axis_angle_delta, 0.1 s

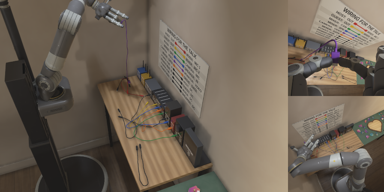R 565 232 652, 70 -31 -64, 6 -87 49, 12, tips 0 -20 159, 30 107 171, 0 15 160, -30 101 174. Base. Camera 155 -1349 1382, 26 72 -64, 94 -35 -1

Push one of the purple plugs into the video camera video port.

position: 0.3 -1.2 3.0; rotation: -0.78 -0.62 0.05 2.6; gripper: 0.0; thumb: 0.0 1.8 -1.2; index: 0.0 0.1 -0.1; middle: 0.0 -2.4 -1.5; ring: 0.0 0.6 -0.4
base: 0.0 0.0 0.0
